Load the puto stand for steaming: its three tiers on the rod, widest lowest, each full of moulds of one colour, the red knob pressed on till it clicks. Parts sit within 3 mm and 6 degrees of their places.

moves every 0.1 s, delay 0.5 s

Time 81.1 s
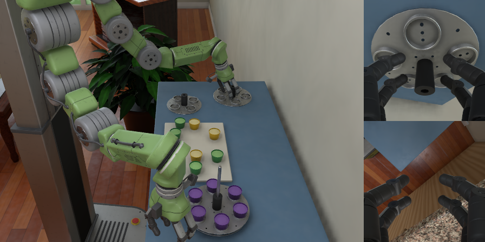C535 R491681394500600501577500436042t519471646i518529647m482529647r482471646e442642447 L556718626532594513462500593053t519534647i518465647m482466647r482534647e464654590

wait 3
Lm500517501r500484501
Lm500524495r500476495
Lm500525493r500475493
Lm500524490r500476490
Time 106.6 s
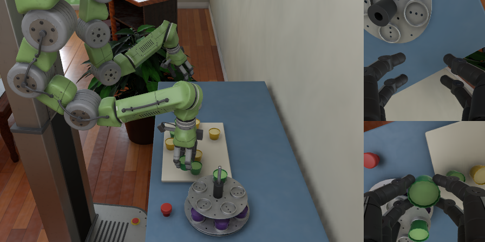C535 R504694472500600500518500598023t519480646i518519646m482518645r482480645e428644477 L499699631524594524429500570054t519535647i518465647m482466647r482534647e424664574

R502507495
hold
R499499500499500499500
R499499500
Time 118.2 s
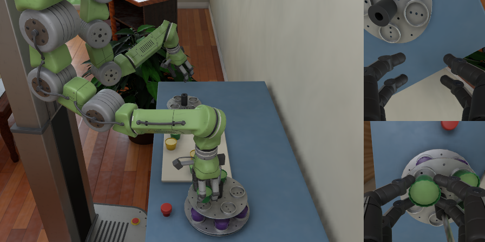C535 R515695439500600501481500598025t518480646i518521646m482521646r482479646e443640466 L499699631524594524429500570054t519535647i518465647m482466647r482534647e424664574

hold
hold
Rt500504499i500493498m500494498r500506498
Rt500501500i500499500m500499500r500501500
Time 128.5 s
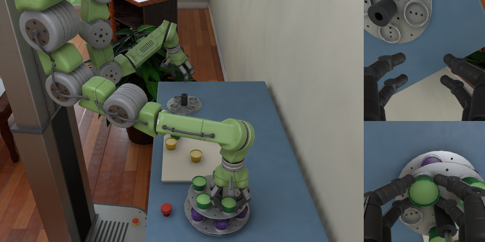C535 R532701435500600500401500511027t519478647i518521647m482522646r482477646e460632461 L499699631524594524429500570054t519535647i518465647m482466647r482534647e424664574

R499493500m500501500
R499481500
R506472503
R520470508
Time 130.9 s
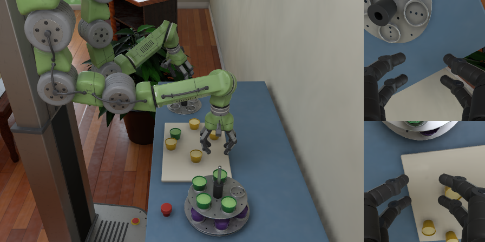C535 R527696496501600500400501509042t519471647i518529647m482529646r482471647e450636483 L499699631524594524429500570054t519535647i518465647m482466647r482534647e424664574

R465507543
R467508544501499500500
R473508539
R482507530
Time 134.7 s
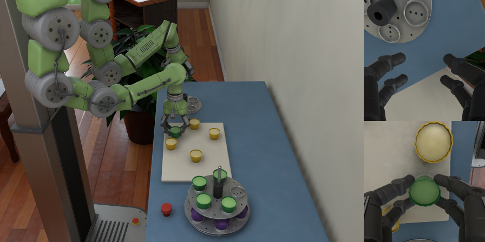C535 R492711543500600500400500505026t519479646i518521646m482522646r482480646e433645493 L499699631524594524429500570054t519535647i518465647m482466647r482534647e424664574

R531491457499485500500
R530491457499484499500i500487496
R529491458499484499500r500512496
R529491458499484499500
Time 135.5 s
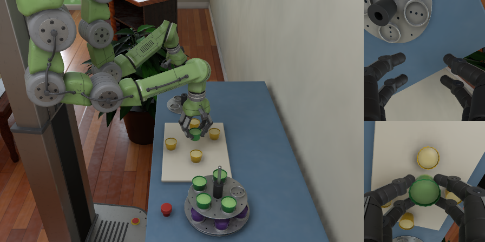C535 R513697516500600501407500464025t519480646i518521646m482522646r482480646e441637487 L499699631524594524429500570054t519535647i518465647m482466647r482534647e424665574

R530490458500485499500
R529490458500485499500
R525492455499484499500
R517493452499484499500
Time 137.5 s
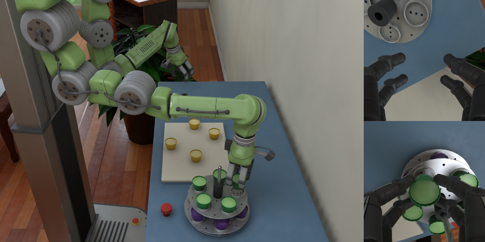C535 R541694452500600500458500409026t519479646i518521646m482522646r482480646e466626467 L499699631524594524429500570054t519535647i518465647m482466647r482534647e424664574

R499500500500500499500
hold
hold
hold
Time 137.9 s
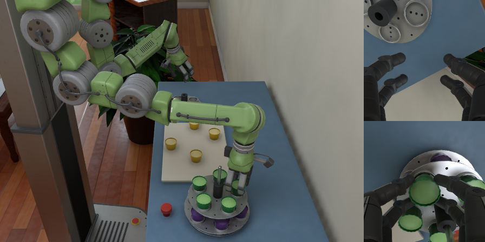C535 R542699452500600500458500409026t519479646i518521646m482522646r482480646e467627467 L499699631524594524429500570054t519535647i518465647m482466647r482534647e424664574

hold
Rt500503499i500495499m500496499r500504499 Lt500498500i500504500m500503500r500497500
Rt500499500i500500501m500500501r500501500 Lt500492499i500511498m500511498r500489498
Ri500501500m500501500r500499500 Lt500497499i500504499m500504499r500496499
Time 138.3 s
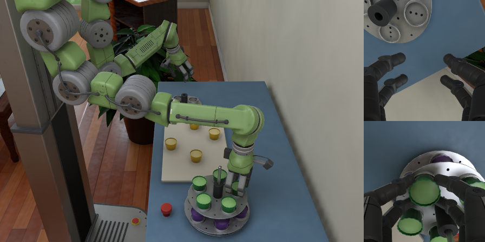C535 R542700452500600500458500409026t519479646i518521646m482522646r482480646e466628467 L499699631524594524429500570054t519535647i518465647m482466647r482534647e424664574

Rt500498500i500502500m500502500r500499500 Lt500501500i500499500m500498500r500502500
Rt500498500m500502500r500498500 Li500495501
Rt500497500i500503500m500503500r500497500
Rt500495500i500506500m500505500r500494500
Rt500495500i500505500
Rr500496500
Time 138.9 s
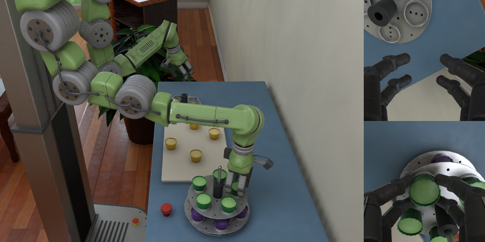C535 R542700452500600500458500409029t519478646i518523647m482523646r482478646e466628467 L499699631524594524429500570044t519531646i518471646m482471646r482529646e424664574

hold
R499493500500501500500r500499500 L499500495500499500500
R499482500500503500500 L499502487500497500500
R496473497500508500500 L499504477500495500500
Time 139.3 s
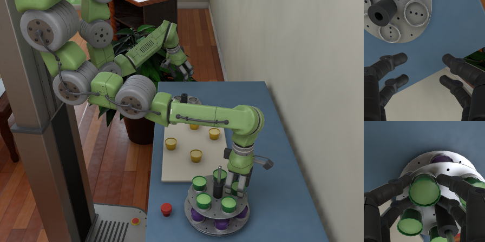C535 R542701452500600500458500409039t519473646i518528647m482528646r482473646e466628467 L499699631524594524429500570050t519533646i518467647m482467646r482533646e424664574

R492469493500514500500 L499506467500494500500
R486473485500517500500 L499507460500493500500
R479484477501518501500 L499508459500493500500
R475492473501518501500 L499507465499494500500
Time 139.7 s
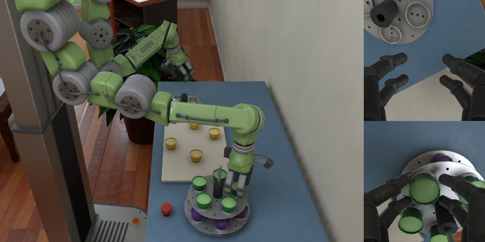C535 R542699452500600500457500410041t519471646i518529647m482529646r482471646e466628467 L499699629524594525428500569050t519533646i518467647m482467646r482533646e423664574

R475493471500518500500 L499505474499495500500
R474493472500518501500 L500503485
R474494472500518501500
R474494472500518500500 L499500500
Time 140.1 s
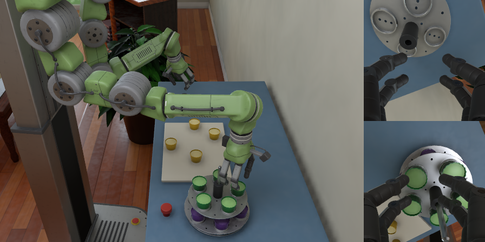C535 R537687447501600500439501421042t519471646i518529647m482529646r482471646e463625466 L499702615521594527421499562050t519533646i518467647m482467646r482533646e417664572

R474493472499519501500
R474493472499519501500
R474494472500518501500
R474493471500518500500
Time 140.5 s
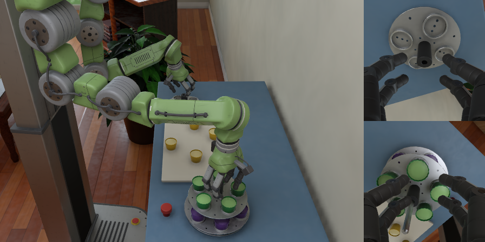C535 R525684433501600501418501443042t519471646i518529647m482529646r482471646e454627461 L499704605519594528418499557050t519533646i518467647m482467646r482533646e414664573

R474494472500518500500
R474493472500518501500
R474493472500518501500
R475493472499518500500
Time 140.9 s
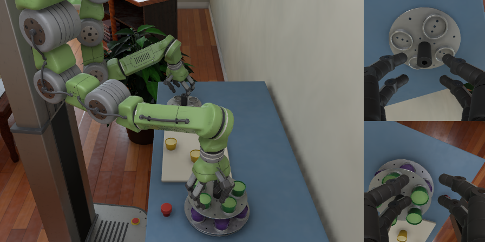C535 R515682422501600500406501465042t519471646i518529647m482529646r482471646e449627459 L499704605519594528418500557050t519533646i518467647m482467646r482533646e414664573

R474493472500518500500
R476494474500516501500
R481495479500514501500
R487496486499509500500
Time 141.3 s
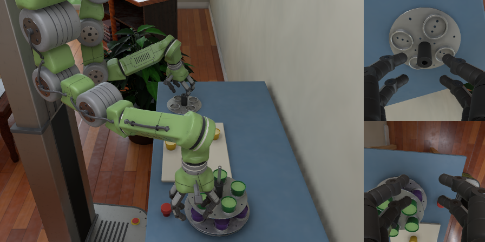C535 R504679409500600501400500492042t519471646i518529647m482529646r482471646e444627456 L499704605519594528418500557050t519533646i518467647m482467646r482533646e414664573

R493498494499504500500
R498499500
hold
hold
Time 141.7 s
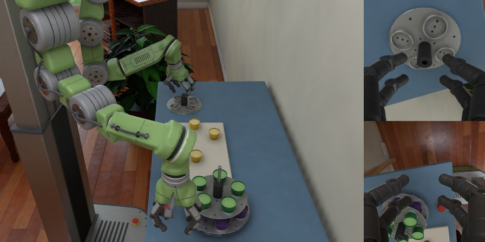C535 R493676396500600501402500521042t519471646i518529647m482529646r482471646e440626450 L499704605519594528418500557050t519533646i518467647m482467646r482533646e414664573

hold
hold
hold
L499500501
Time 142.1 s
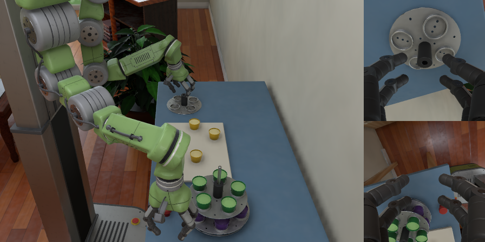C535 R492676394500600500403500524042t519471646i518529647m482529646r482471646e440626450 L499704605519594528418500557050t519533646i518467647m482467646r482533646e414664573

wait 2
L499509501500499499500
L499518501500498499500
L499523501500498500500
L500524501
L500522501500499500500
L499518500
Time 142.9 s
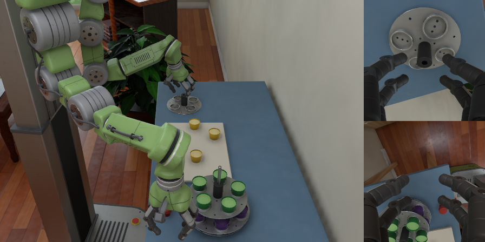C535 R492676394500600500403500524042t519471646i518529647m482529646r482471646e440626450 L499705605519594528418500557050t519533646i518467647m482467646r482533646e413664573

L499511500
hold
hold
hold
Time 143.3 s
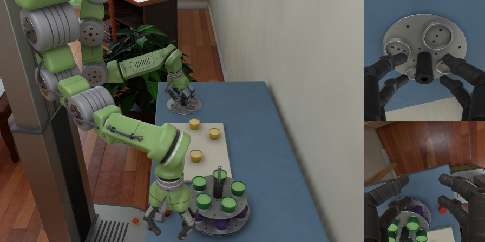C535 R492676394500600500403500524042t519471646i518529647m482529646r482471646e440626450 L499715605518594529416500555050t519533646i518467647m482467646r482533646e412664573

Lm500510500r500490500
Lm500517500r500483500
Lm500525492r500475492
Lm500524491r500476491
Lm500524490r500476490
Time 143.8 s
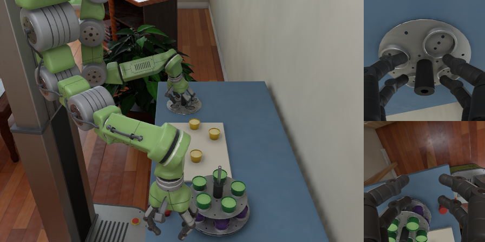C535 R492676394500600500403500524042t519471646i518529647m482529646r482471646e440626450 L499718605518594529416500555050t518533646i518467647m482467646r482533646e412664573

L499500501500500499500m500523489r500477489
hold
Lm500523489r500477489
hold
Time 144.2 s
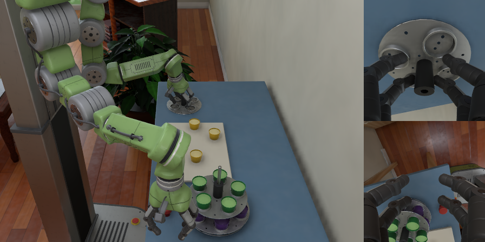C535 R492676394500600500403500524042t519471646i518529647m482529646r482471646e440626450 L499718605518594529416499555050t518533646i518467647m482481645r482519645e412664573

hold
L499491501500501499500
L499482499500503499500
L501473493500506499500
L501469485500509499500
L503471474500510500500
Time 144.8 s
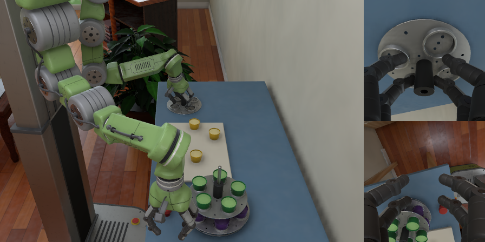C535 R492676394500600500403500524042t519471646i518529647m482529646r482471646e440626450 L499718605518594529416499555050t518533646i518467647m482481645r482519645e412664573

L505477464500511500500
L506481460500512500500
L505481459500512500500
L505481459500511500500
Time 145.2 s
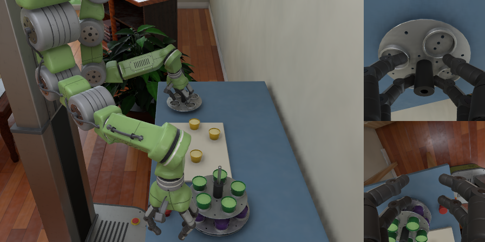C535 R492676395500600500403500524042t519471646i518529647m482529646r482471646e440626450 L499710603521594527420500560050t519533646i518467647m482481645r482519645e411664573

L505481459499511500500
L506481460499512500500
L506480460499512500500
L505481460499512500500
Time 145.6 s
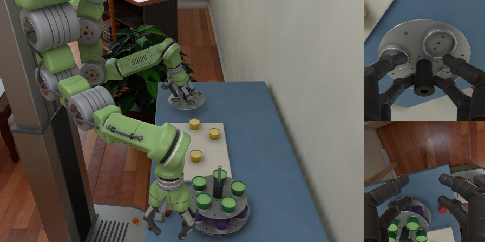C535 R492676394500600500403500524042t519471646i518529647m482529646r482471646e440626450 L501701589524594524430500571050t519533646i518467647m482481645r482519645e412663576

L505481460500511500500
L505480460500511499500
L505481460499512500500
L505481460499512500500
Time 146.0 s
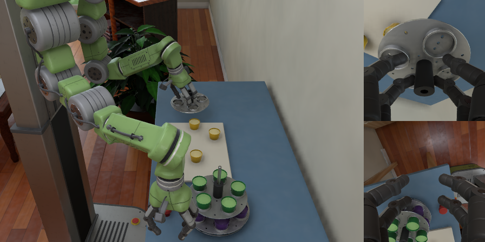C535 R492676394500600500403500524042t519471646i518529647m482529646r482471646e440626450 L504692569528594519445499583050t519533646i518467647m482481645r482519645e420663578

L505480460499511500500
L505480461499511500500
L505481461500512500500
L505481461500512500500
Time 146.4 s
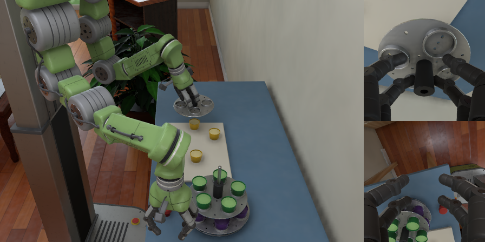C535 R492676394500600500403500524042t519471646i518529647m482529646r482471646e440626450 L507684551532594514460499592050t519533646i518467647m482481645r482519645e429662574

L505480461499511499500
L505480461499511499500
L505480461499512500500
L505480461499512500500
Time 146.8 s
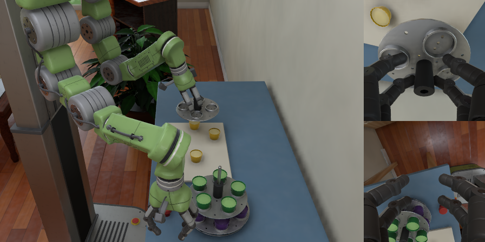C535 R492676394500600500403500524042t519471646i518529647m482529646r482471646e440626450 L509677535533594509474500597050t519533646i518467647m482481645r482519645e436660568

L504481461499511500500
L505484460499511500500
L505487459499512499500
L505491458499512499500
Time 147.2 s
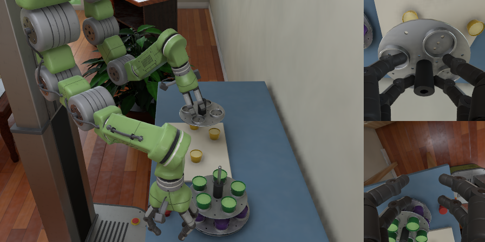C535 R492676394500600500403500524042t519471646i518529647m482529646r482471646e440626450 L513668515534594503493499600050t519533646i518467647m482481645r482519645e446653555

L505494458499511499500
L505496458499511500500
L505498458499512500500
L506500457499512499500
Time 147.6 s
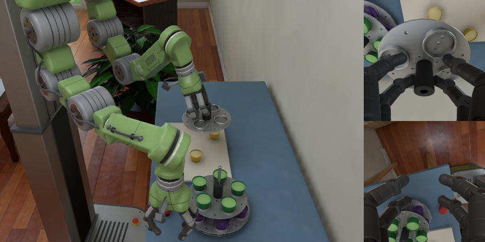C535 R492676394500600500403500524042t519471646i518529647m482529646r482471646e440626450 L515662499534594498509500600050t519533646i518467647m482481645r482519645e452648547

L506501458499511499500
L505503461499511499500
L504506466499510499500
L503508475498507500500
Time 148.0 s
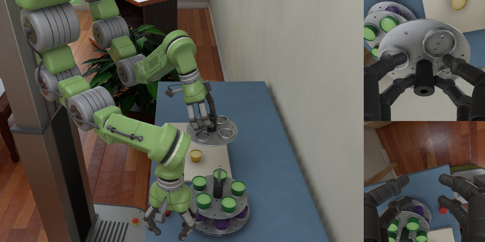C535 R492676394500600500403500524042t519471646i518529647m482529646r482471646e440626450 L518660477532594491528499596050t519533646i518467647m482481645r482519645e459642533

L502506484498505500500
L501503493
L500500500499501499500
hold
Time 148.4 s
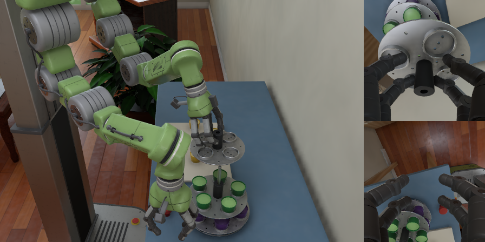C535 R492676394500600500403500524042t519471646i518529647m482529646r482471646e440626450 L521661458531594486544499590050t519533646i518467647m482481645r482519645e462635523

hold
hold
hold
hold
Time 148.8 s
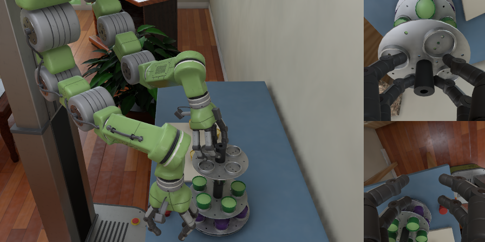C535 R492676394500600500403500524042t519471646i518529647m482529646r482471646e440626450 L522664451529594484549500587050t519533646i518467647m482481645r482519645e463633521

L499498502
hold
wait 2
L498505502
L498511502
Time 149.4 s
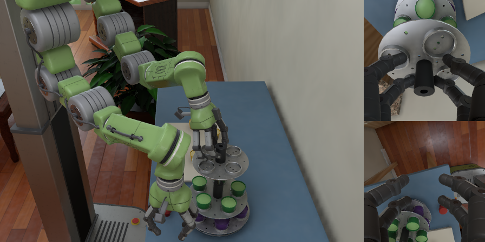C535 R492676394500600500403500524042t519471646i518529647m482529646r482471646e440626450 L522664452530594483549500587050t519533646i518467647m482481645r482519645e463633522

L498513501
L499510501
L499511502
L499513502
L499517501
L499520501
